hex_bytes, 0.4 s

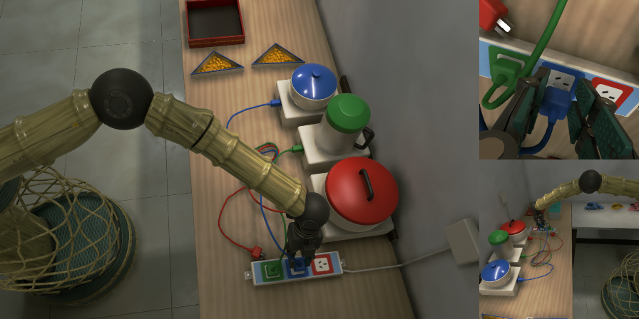R 175 999 174, 1 96 -29, 99 3 11, 32. Camera 1092, 1 90 43, 100 -1 0

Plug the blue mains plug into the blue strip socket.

82980689881080980AFFB
